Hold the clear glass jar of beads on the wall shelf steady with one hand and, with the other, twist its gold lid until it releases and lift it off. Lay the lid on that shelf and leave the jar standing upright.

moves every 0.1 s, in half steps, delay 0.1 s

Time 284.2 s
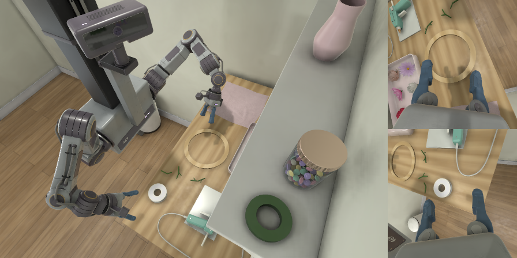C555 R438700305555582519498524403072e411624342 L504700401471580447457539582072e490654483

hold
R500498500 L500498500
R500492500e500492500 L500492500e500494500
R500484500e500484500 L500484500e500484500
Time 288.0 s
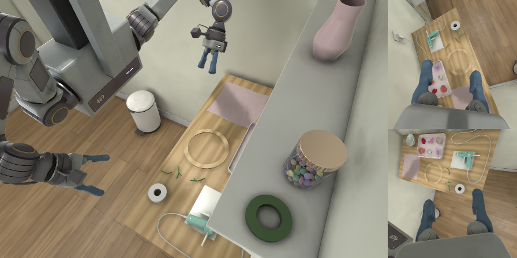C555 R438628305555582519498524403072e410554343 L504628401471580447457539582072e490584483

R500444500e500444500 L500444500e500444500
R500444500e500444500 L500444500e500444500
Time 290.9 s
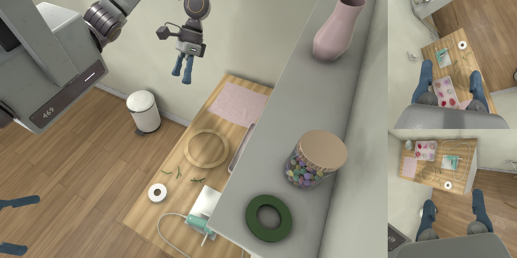C555 R419607272555582519498524403072e392531309 L486607368471580447457539582072e471561450

R549496498490502495500 L520474479497482508500
R582490501486504491500e519502533 L535456467494472513500
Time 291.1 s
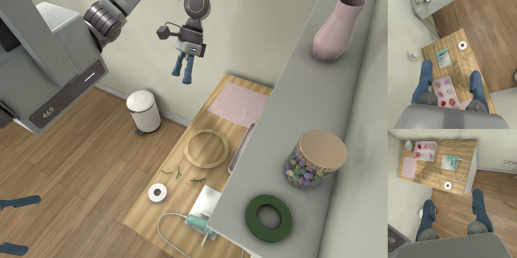C555 R421607272555582518498523403072e392531309 L486606367471579446455539581072e472561450

R605482507482506486500e517502543 L542444458492464518500
R622472515481506479500 L547438454491460521500
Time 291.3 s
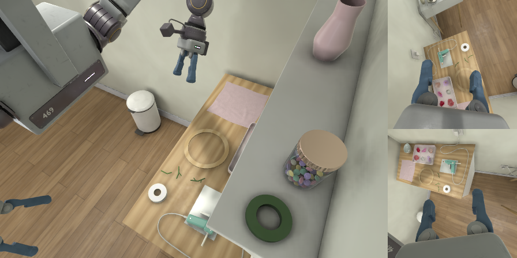C555 R427606272557581514497519402072e394532311 L489603364472577443448538576072e472561449

R631464523480506476500 L550436451491458521500
R634460530482506470500e510502554 L550436453490458519500
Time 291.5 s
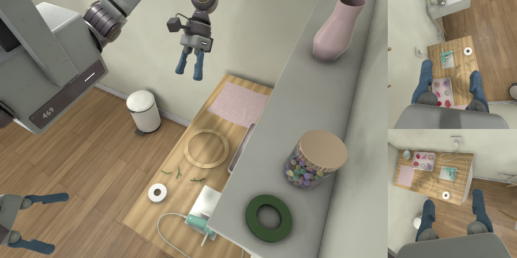C555 R437604273561579509496514401072e395532315 L493598360474574438438536569072e473560447

R634456536483506468500e491496544 L549436453490458519500
R632452542487506466500e475490531 L547438454490458519500
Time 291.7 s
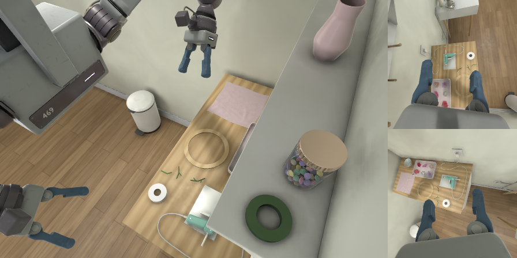C555 R447601275567574504496509401072e397533319 L497593357478572434428534561072e474559444

R630448542488506464500e473490519 L547440454490460519500
R631446544488506464500e477490507 L547440456490460519500
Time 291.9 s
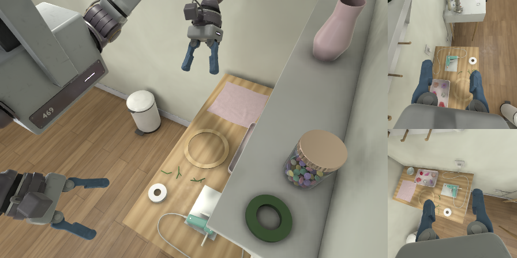C555 R460597279574567499494505400072e395532323 L502587352483568429418530549072e475558441

R629446545489506461500e483492496 L546440457490462519500
R631446544491506461500e490496480 L546440457490460519500
